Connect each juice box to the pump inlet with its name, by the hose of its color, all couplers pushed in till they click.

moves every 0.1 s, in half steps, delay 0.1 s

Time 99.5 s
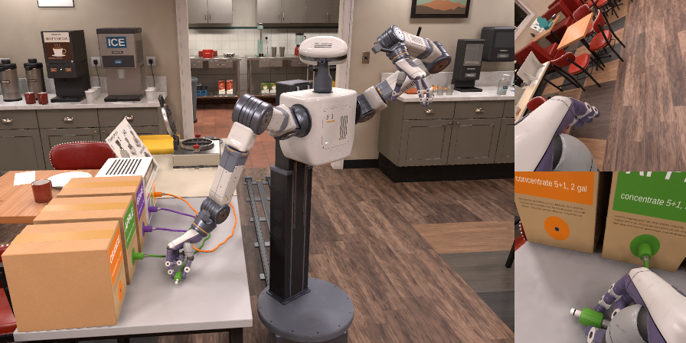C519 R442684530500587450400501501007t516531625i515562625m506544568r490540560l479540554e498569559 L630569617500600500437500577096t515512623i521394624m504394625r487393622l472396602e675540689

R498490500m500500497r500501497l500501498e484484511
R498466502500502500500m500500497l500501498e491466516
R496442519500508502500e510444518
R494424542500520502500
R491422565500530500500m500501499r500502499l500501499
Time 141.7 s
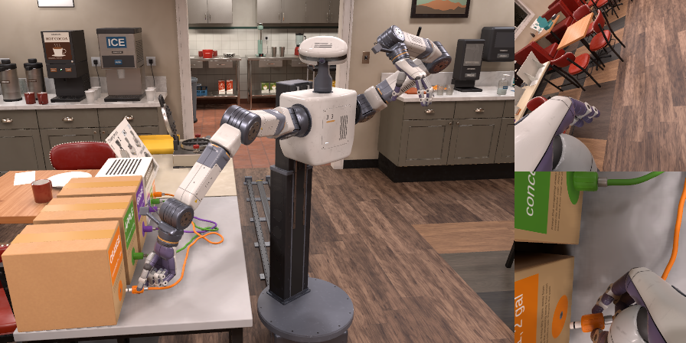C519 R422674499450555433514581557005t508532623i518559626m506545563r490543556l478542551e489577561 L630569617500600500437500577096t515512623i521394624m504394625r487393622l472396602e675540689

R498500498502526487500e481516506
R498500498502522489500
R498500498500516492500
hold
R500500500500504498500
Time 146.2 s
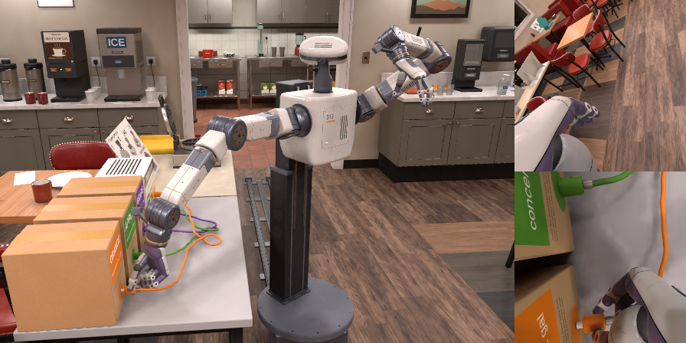C519 R417675499444562445533578554005t506532623i516559626m506545563r490543556l478542551e478584566 L630569617500600500437500577096t515512623i521394624m504394625r487393622l472396602e675540689

R489502498e487508509
R492500500
hold
hold
hold
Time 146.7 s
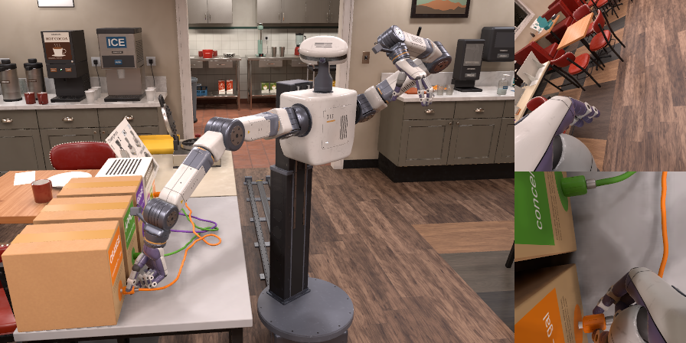C519 R416675498444562445533578554005t506532623i516559626m506545563r490543556l478542551e476585567 L630569617500600500437500577096t515512623i521394624m504394625r487393622l472396602e675540689

hold
R498500500t506514497i502485495
R500498500t500501500i500499500
R502498498t500498500i500502500e495496505
R502498498500498500500t500496500i499504500e493498506
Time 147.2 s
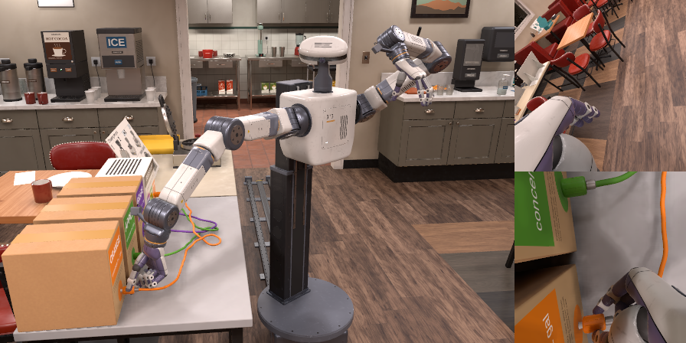C519 R416674499443561445532578554007t505531624i516561627m506545563r490543556l478542551e476585567 L629569617500600500437500577096t515512623i521394624m504394625r487393622l472396602e675540689

R502498498499494504500t503491500i500509499m500500502r500499502l500499501e495492505
R502500500499488506500t506489500i499513498r500499504l501498503
R504500501500482510500t507493500i499512498m500499507r500498508l501498506
R505502503500476512500t506497501i499505500m500500506l500500504
R505502503499472515500t504500501i500499501m500500506r499500505l500499503
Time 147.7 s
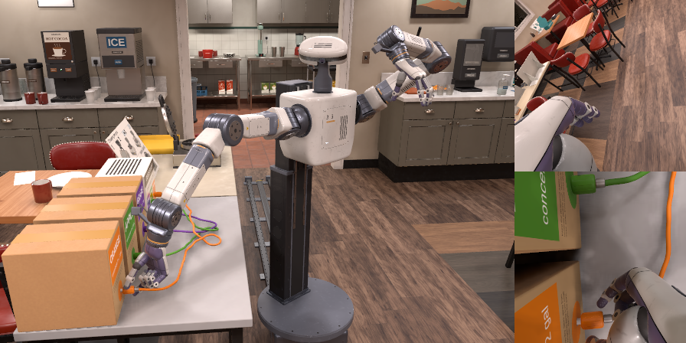C519 R417674498447557438520580557024t512520624i515575625m506544569r490540562l479540556e476581568 L630569617500600500437500577096t515512623i521394624m504394625r487393622l472396602e675540689

R503502504499472515500m500500505r499500504l500500502
R503502504499472515500t501501500i500498500
R505502503498474513500m500500502r500500502l500500502
R503502504498480511500m500500501
R502500502500486508500
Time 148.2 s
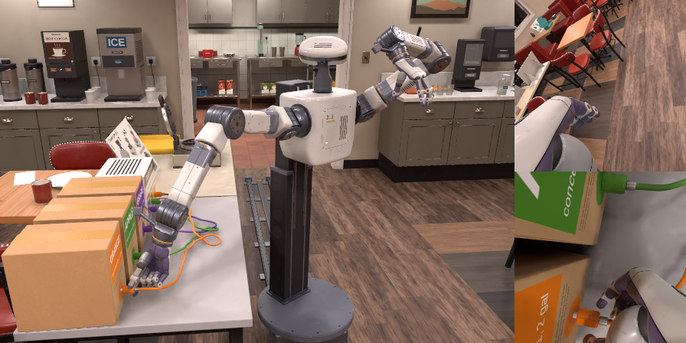C519 R418675499456551426498582557022t515521624i515573625m506544574r490540566l478540559e477576568 L629569617500600500437500577096t515512623i521394624m504394625r487393622l472396602e675540689

R500500500499490504500
R502500500500496502500l501500501
hold
hold
hold
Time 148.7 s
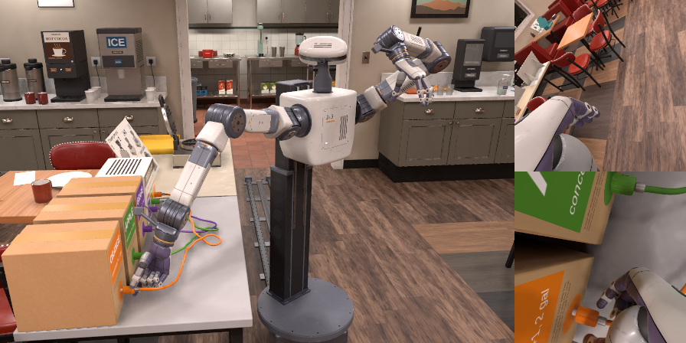C519 R418674499458550424493582557022t515521624i515573625m506544574r490541567l479540560e478575568 L629569617500600500437500577096t515512623i521394624m504394625r487393622l472396602e675540689

hold
Rt501505500i500495500
hold
Ri500495500
Rt500504500i500495500
Rt500503500i500495500
Rt500504500i500495500
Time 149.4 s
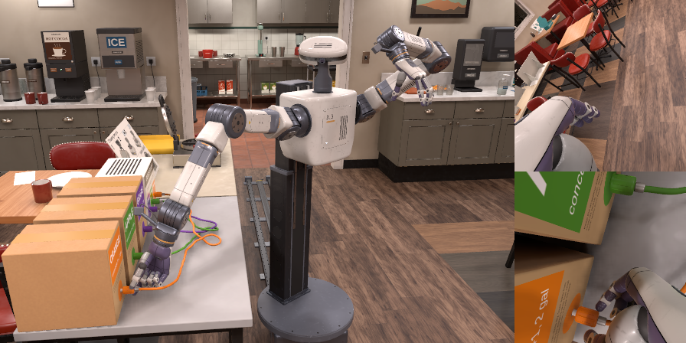C519 R418674499458550424493582557014t515526624i515567626m506544574r490541567l479540560e478575568 L629569617500600500437500577096t515512623i521394624m504394625r487393622l472396602e675540689

Rt500504500i500494500
Rt500504500i500499500
Rt500504500
Rt500504499i501492498r500500499
Rt501512496i503482495m500500497r500500497l500500498
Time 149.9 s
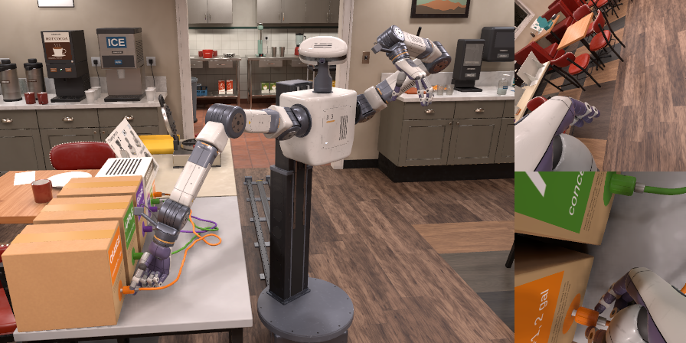C519 R418674499458550424493582557008t515531625i515564626m506544574r490541566l479540560e478575568 L629569617500600500437500577096t515512623i521394624m504394625r487393622l472396602e675540689

Rt502520492i504474490
Rt502523491i504474489m500500497r500500497l501500497
Rt502524491m500500497r500500497
Ri504475490m500500497l501501498
Rm500500497r500500497l500500498
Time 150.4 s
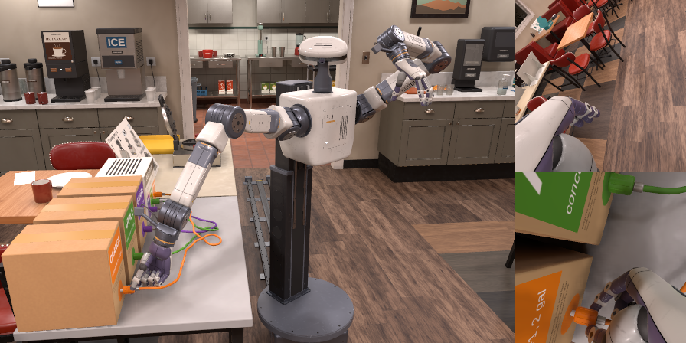C519 R419675499458550424494581558005t516532624i524561626m506544569r490540562l479540556e477576568 L630569617500600500437500577096t515512623i521394624m504394625r487393622l472396602e675540689

Rm500500497l500500498
Rm500500497r500500497l500500498
hold
Rm500500497r500501497l500501498
hold
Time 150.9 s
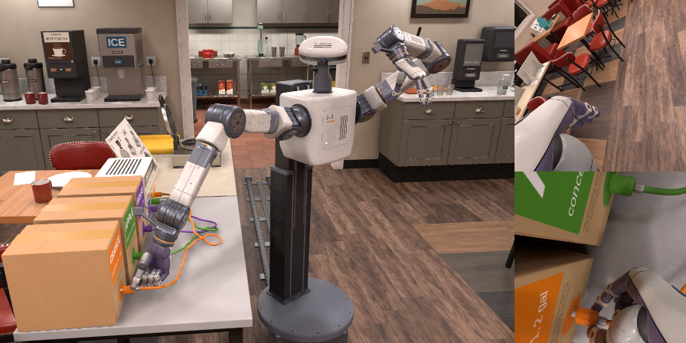C519 R418675499458550424494582558005t514533624i520562626m506544566r490540559l479540554e477576568 L629569617500600500437500577096t515512623i521394624m504394625r487393622l472396602e675540689

hold
R499496496t504532485i502465481m500501499r500501499l500501499
R499494494t505537481i503460477l500501499
R497494495t506538480i505459476m500501499r500501499
R497494495r500501499
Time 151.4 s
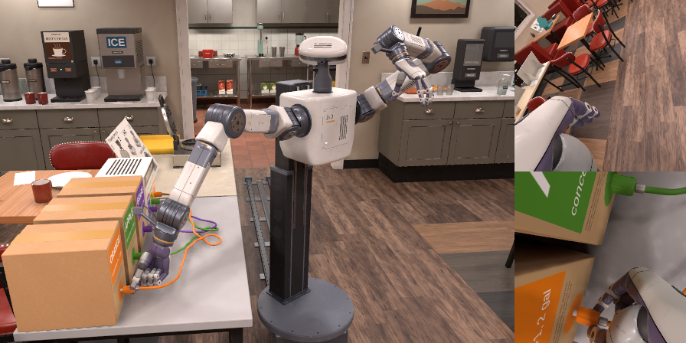C519 R418674498458550424494582558005t514533624i517562626m506545563r490542557l478542552e477576568 L629569617500600500437500577096t515512623i521394624m504394625r487393622l472396602e675540689

R493492495t506537481
R489492494500500498500
R484492493
R480490492498502498500t506535482
R476490493t506533483i509455475
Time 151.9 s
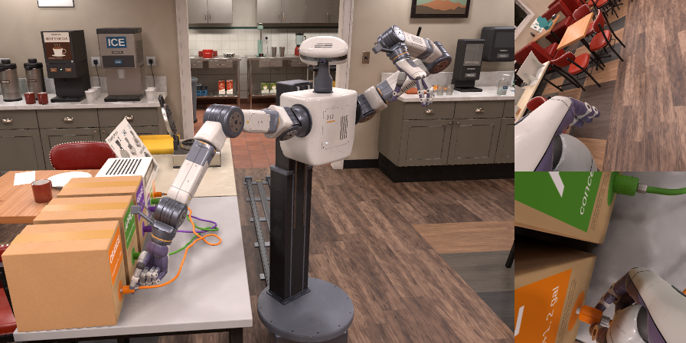C519 R417673498459551425495582558004t512537622i515565626m506545563r490542556l478542551e476576569 L630569617500600500437500577096t515512623i521394624m504394625r487393622l472396602e675540689

R472492491500500500500t508533482i510454476
R472492491
R476494493498500502500
R479492496t509528485i510451475
R479494498
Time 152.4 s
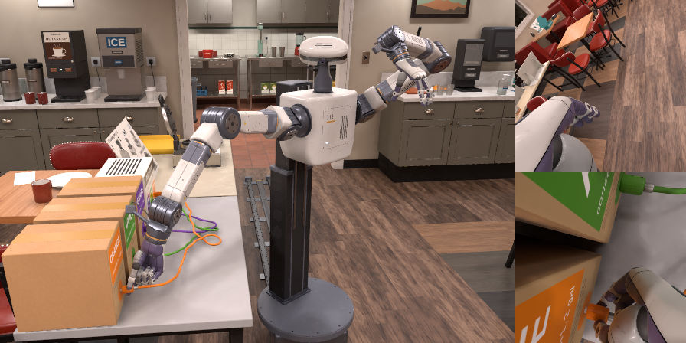C519 R415672497459552425498582558000t509542620i514570627m506545563r490542556l478542551e473578570 L630569617500600500437500577096t515512623i521394624m504394625r487393622l472396602e675540689

R479494498
hold
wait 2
R481494498
R481494496
R480494494
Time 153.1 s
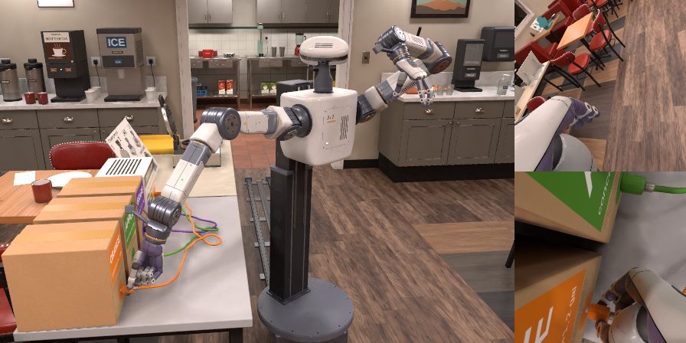C519 R415672496459552425499582558000t508544620i514571627m506545563r490542556l478542551e473578570 L630569616500600500437500577096t515512623i521394624m504394625r487393622l472396602e675540689

R480494494
R478492494
R479490496
R479490498
R480492500
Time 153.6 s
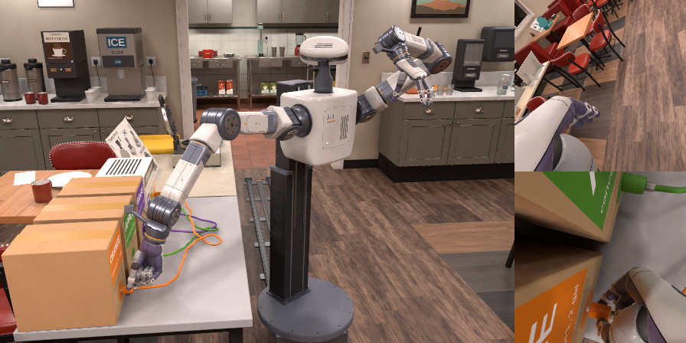C519 R414672496459552425499582558000t508545619i514573627m506545563r490542556l478542551e473579571 L630569617500600500437500577096t515512623i521394624m504394625r487393622l472396602e675540689

hold
R479496498
hold
hold
hold
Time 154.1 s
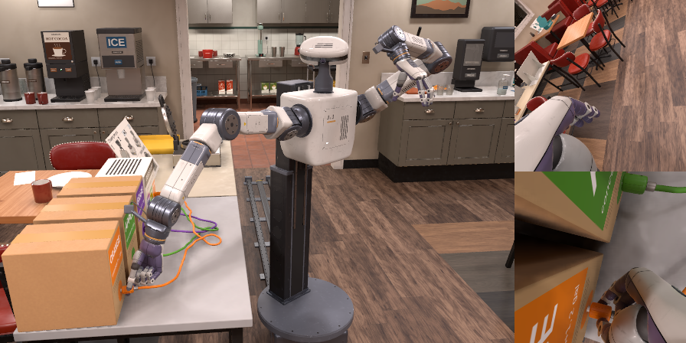C519 R414672496459552425499582558000t507546619i514573627m506545563r490542556l478542551e472579571 L630569617500600500437500577096t515512623i521394624m504394625r487393622l472396602e675540689

R493502504t509518491i508458485
R503508505t503506498i502485498
R504512507t500499500i500502500
R502510508t500500499i500506500
R506510511500498502500t500498499i500508499
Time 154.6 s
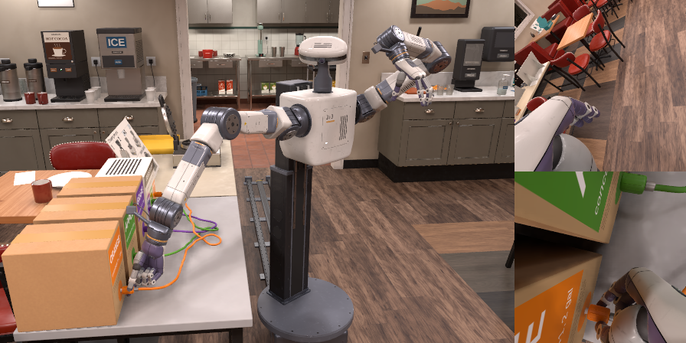C519 R415673497458550425497582557003t507541620i514572627m506545563r490542556l478542551e474578570 L629569617500600500437500578096t515512623i521394624m504394625r487393622l472396602e675540689

R511510512503498504500t504485502m500499505r500500503l501498502
R516508509501498504500t507482503i501499499m500499506r500499504l500499503
R516504507501498504500t509481503i501496499m500500506r500498507l501498505
R511500502t506490502i501495500m500500506r500499504l500499503
R504500501t501499501i500497500m500500505r500500504l500500502
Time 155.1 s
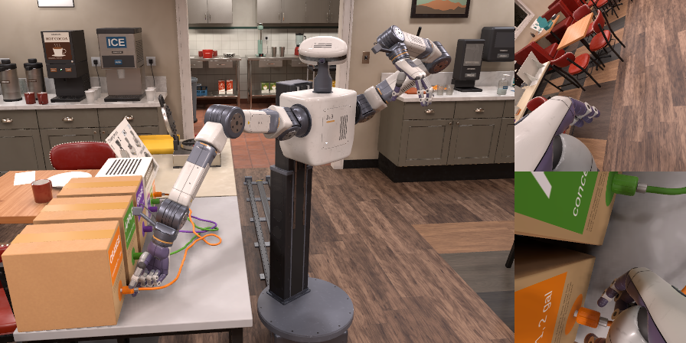C519 R418674499458550424493582557025t515520624i515575626m506544569r490541562l478540555e477576568 L629569617500600500437500577096t515512623i521394624m504394625r487393622l472396602e675540689

Rt499503500i500498500m500499504r500500502l500500502
Rm500500502
Rr500500502
Rm500500501r500500502l500500502
Rt500504500i500494500l501499502
Rr500499501
Rt500504500i500494500
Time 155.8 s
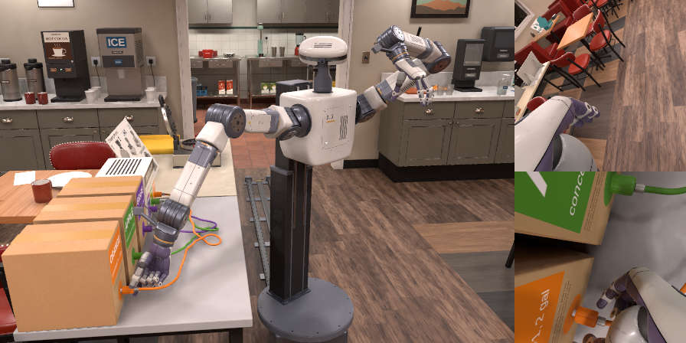C519 R418674499458550424493582557021t515522624i515572626m507543574r490541566l478539559e477576568 L629569617500600500437500577096t515512623i521394624m504394625r487393622l472396602e675540689

Rt500504500i500494500
Ri500494500
Rt500503500i500494500
Rt500504500i500498499
Rt500504500i500499499
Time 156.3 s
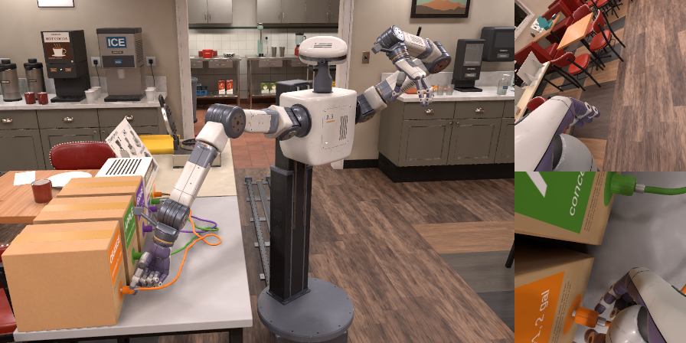C519 R418675499458550424493582557011t515528624i515563626m507543574r490540566l479539560e477576568 L629569617500600500437500577096t515512623i521394624m504394625r487393622l472396602e675540689

Rt500504500
Rt500502499i500496499
Rt501510497i502487496m500500498r500501498l500501498
Rt502518494i504478493m500500497r500500497l500500497
Rt502522492i504476491m500500497
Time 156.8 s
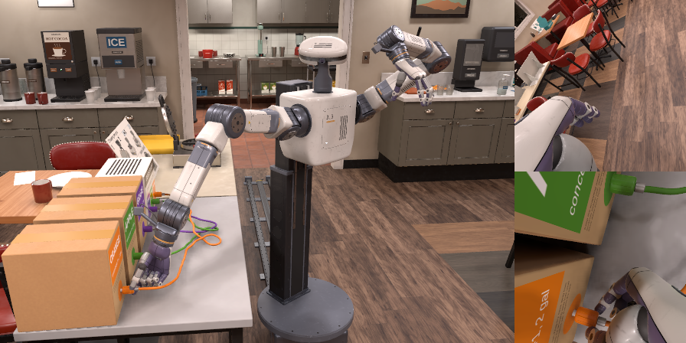C519 R418674499458550424493582557008t515531624i515563625m507544574r490540566l479539559e477576568 L629569617500600500437500577096t515512623i521394624m504394625r487393622l472396602e675540689

Rt502522492m500500497r500500497l501500497
Rt502523492i504477491m500500497r500500497
Rm500500497l501501498
Rm500500497r500500497l500500498
hold
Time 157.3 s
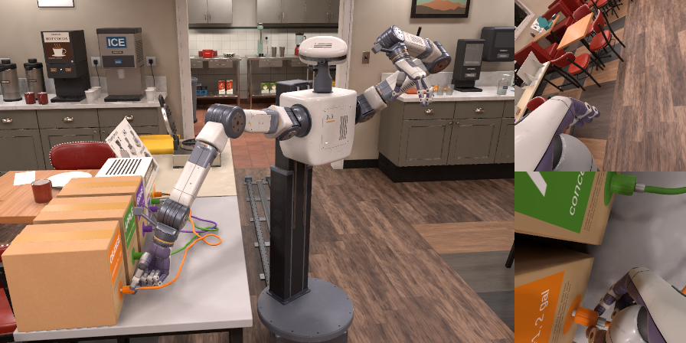C519 R418675499458550424493582557006t515532624i515561625m507544569r491540561l480539555e477576568 L629569617500600500437500577096t515512623i521394624m504394625r487393622l472396602e675540689

Rm500500497r499500497l500500498
hold
Ri504476490m500500497r500501498l500501498
hold
hold
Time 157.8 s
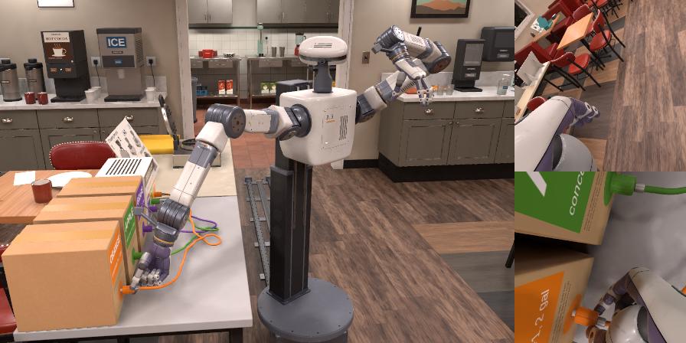C519 R418675499458550424494582557006t515532624i518562626m507544565r490540558l479540552e477576568 L629569617500600500437500577096t515512623i521394624m504394625r487393622l472396602e675540689

Rt503522492i493476489m500501498r499501499l500501499
R495494497t505528488i491472486
R497494496t508537481i496464478r499501499
R501496496t511538481i503462478r500502499l500501500
R501496494t512539480i506461478
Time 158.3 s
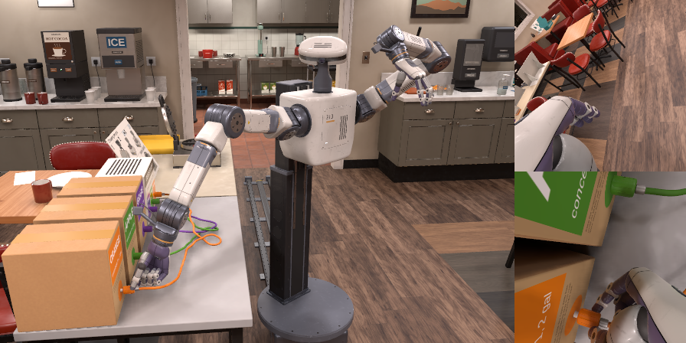C519 R418674499458550424494582557006t512532624i518561626m507545563r490542557l478541551e477576568 L629569617500600500437500578096t515512623i521394624m504394625r487393622l472396602e675540689

R499494494
R493494495
R487494495500500498500
R482492493499502496500
R478494494
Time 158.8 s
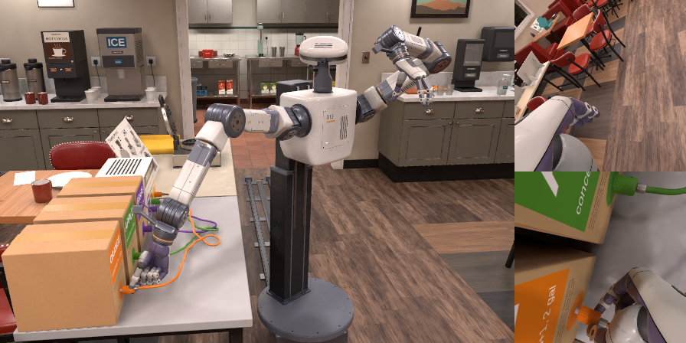C519 R418673498458550424494582557005t515534623i515563626m507545562r490543556l478542551e476576568 L630569617500600500437500577096t515512623i521394624m504394625r487393622l472396602e675540689

R476494493t505533483i509459477
R474492493500502500500
R472494493t503532482i509456476
R470494494498500502500
R472496493
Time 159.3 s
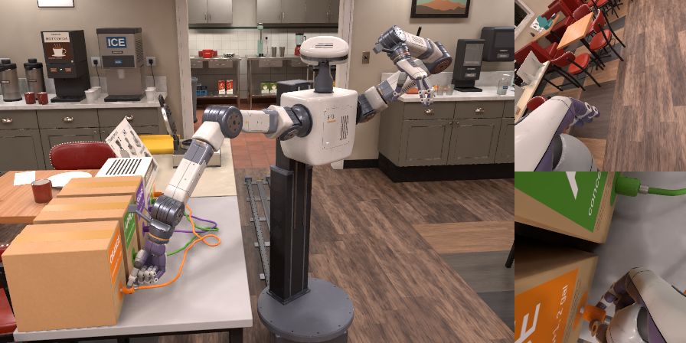C519 R416672497459552425498581558001t514540622i514568626m507545562r490543556l478542551e474577570 L630569617499600500437500577096t515512623i521394624m504394625r487393622l472396602e675540689

R476496493t508528485
hold
hold
hold
hold
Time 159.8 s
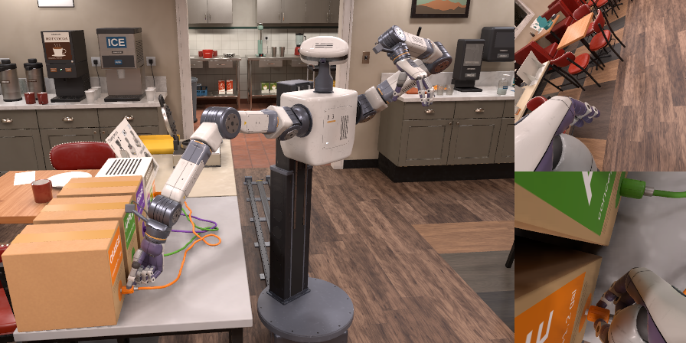C519 R414672497459552426498581558000t510543620i514571627m507545562r490543556l478542551e473578571 L630569617500600500437500577096t515512623i521394624m504394625r487393622l472396602e675540689

R482496491
R482496489
R481496487
R481496486
R481494487
R486492491
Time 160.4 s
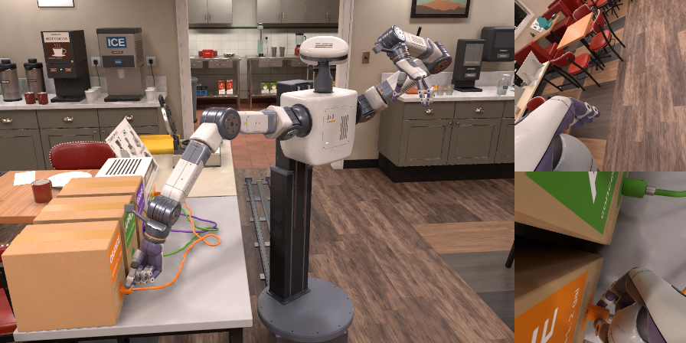C519 R413672497458552426498581558000t511544620i514572627m507545562r490543556l478542551e472579571 L630569617500600500437500578096t515512623i521394624m504394625r487393622l472396602e675540689

R485492495
R485492497
R485494495
R485496495
hold
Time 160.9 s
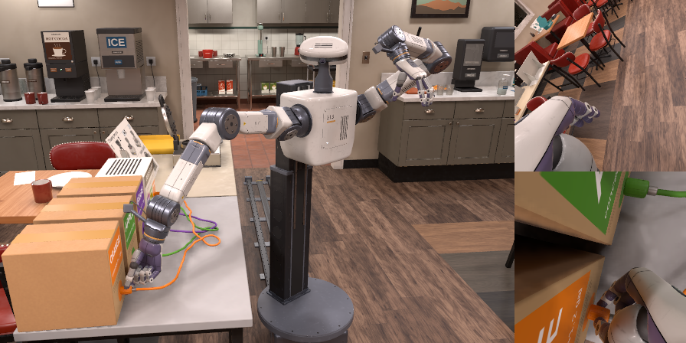C519 R413672497459552426498581558000t511545620i514572627m507545562r490543556l478542551e472578571 L630569617500600500437500577096t515512623i521394624m504394625r487393622l472396602e675540689

hold
hold
R497498496
R506500501
R506500501
hold
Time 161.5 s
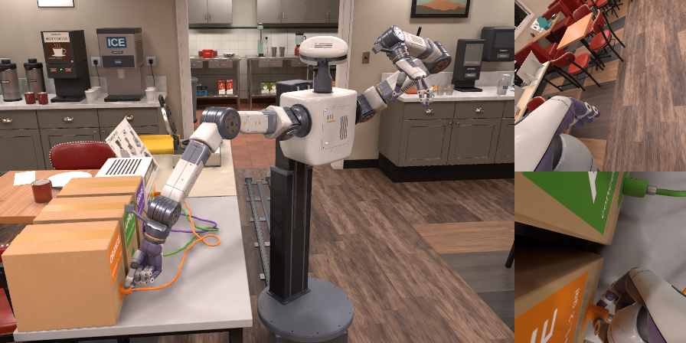C519 R414672497458552425497582558000t512544621i514571627m507545562r490543556l478542551e473577570 L629569617500600500437500578096t515512623i521394624m504394625r487393622l472396602e675540689

hold
R498504502t504521489i506461485
R497508507500500500500t501507497i501486497
R498510509t500499500i500502500
R500510508t501499499i500506500
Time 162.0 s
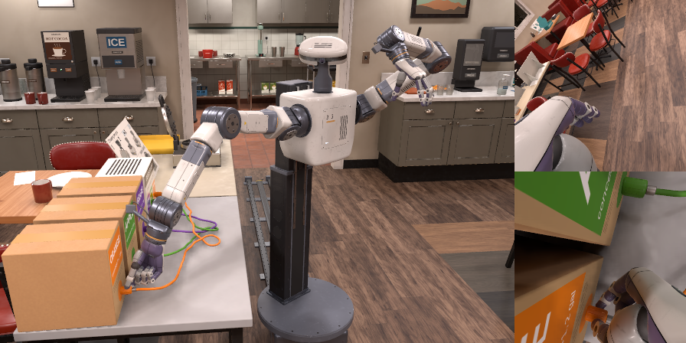C519 R414672498458551425496582557002t512540622i515569626m507545562r490543556l478542551e473577570 L630569617500600500437500577096t515512623i521394624m504394625r487393622l472396602e675540689

R508500519t501498499i500508500
R516486529t502486501i500507499m500499505r500498503l501498502
R531462533t502483502i500500499m500499506r500499503l500499502
R542440524t502485502i500497499m500500506r500498507l501498506
R551424510t501494502i500496500m499500506r500500504l500499503
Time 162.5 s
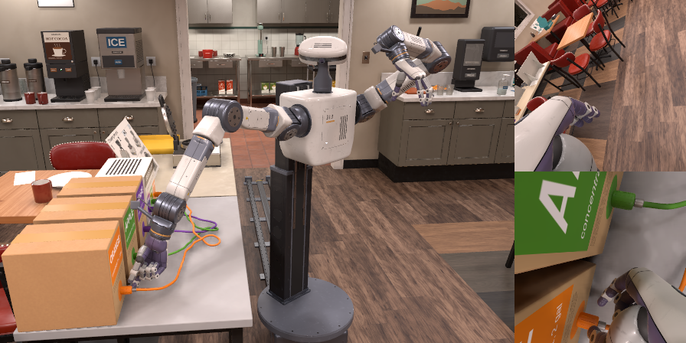C519 R417670502458551425496582558018t514528623i515577626m507544566r490542558l478541552e476570570 L629569617500600500437500577096t515512623i521394624m504394625r487393622l472396602e675540689

R554420495t500499501m499500506r500499503l501498504
R556418487r500500502l500499503
R556420487m500500502l500500503
R556418487m500500501r500500502l500500502
R555420487r500500502
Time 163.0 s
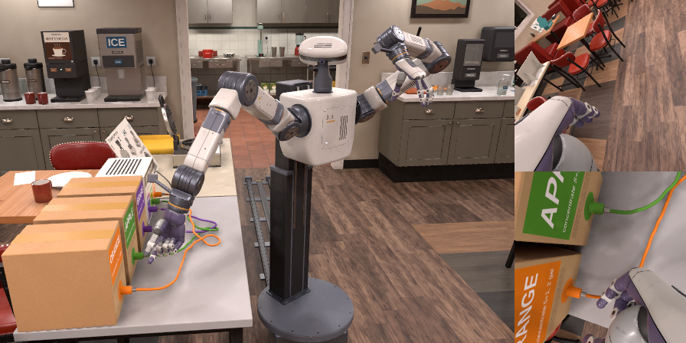C519 R431650502458551425496582558023t515521625i515573626m506544574r490541564l478539558e488551573 L629569617500600500437500577096t515512623i521394624m504394625r487393622l472396602e675540689

R547434489
R535452491r500499501e532470508
R517476494e521484502
R505492497
hold
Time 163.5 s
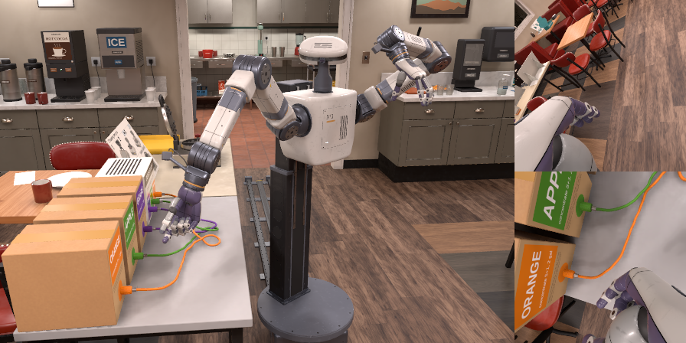C519 R442634500458551425496582558022t515521625i515573626m506544574r490540566l478539559e497541575 L630569617500600500437500577096t515512623i521394624m504394625r487393622l472396602e675540689

hold
hold
hold
hold
hold
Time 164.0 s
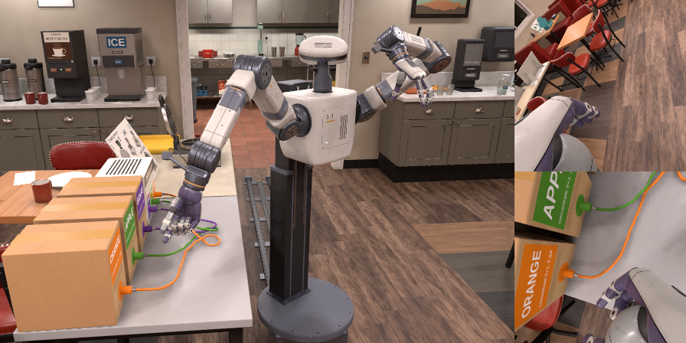C519 R442634500458551425496582558022t515521625i515573626m506544574r490540566l478539559e498541575 L629569617500600500437500577096t515512623i521394624m504394625r487393622l472396602e675540689

hold
hold
hold
hold
hold
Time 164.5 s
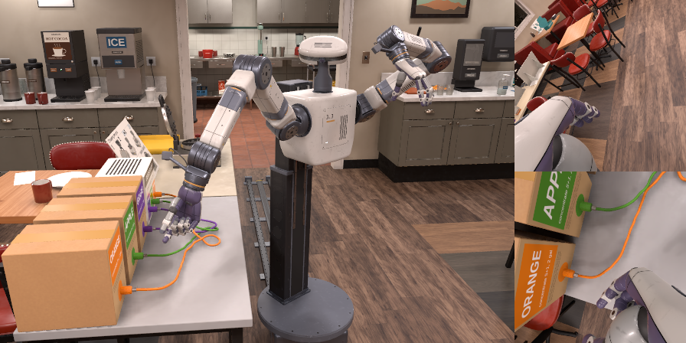C519 R441635500458551425496582558022t515521625i515573626m506544574r490540566l478539559e497541575 L629569617500600500437500577096t515512623i521394624m504394625r487393622l472396602e675540689

done
